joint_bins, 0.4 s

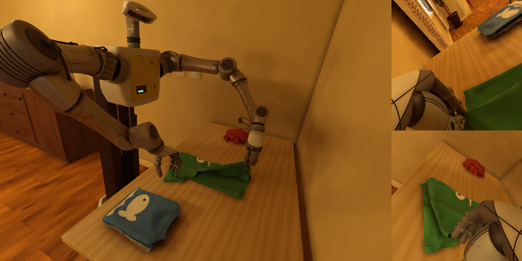R joints 78 79 -129 131 13 -6 44, 416 -233 849, 0 1 -100, 27 96 1, 49, tips 13 19 134, 24 83 135, 6 83 135, -11 84 131. L joints 91 28 -129 62 8 31 85, 717 -3 870, 0 -2 -100, -17 99 -2, 0, tips 19 -50 131, 25 -64 136, 7 -59 134, -11 -56 131. Torso joints 742. Base. Camera 777 -768 1313, -37 84 -39, 90 43 8

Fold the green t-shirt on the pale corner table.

114 127 144 132 126 115 135 112 128 131 128 128 126 128 128 127 128 128 127 128 128 128 128 128 128 128 128 0 128 128 128 128 128 128 128 128 128 128 128 128 128 128 128 128
